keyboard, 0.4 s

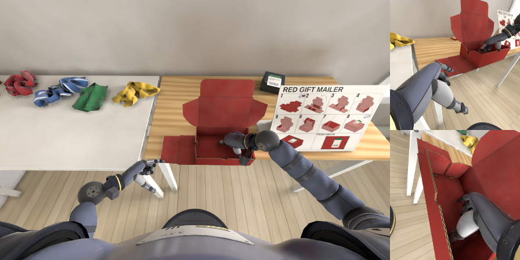R 155 618 314, 0 100 0, -73 0 68, 71, tips 15 -12 122, 15 105 124, 7 43 74, -10 40 66, -21 40 59. L -151 598 195, 70 72 -1, -21 18 -96, 72, tips 15 12 123, 16 -106 123, 6 -43 74, -10 -40 66, -22 -39 60. Base. Head 0 55. Camera 1430, 0 82 58, 100 0 0

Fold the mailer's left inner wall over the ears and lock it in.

R> x15 L> a1 f7 s17 i1 q14 l10
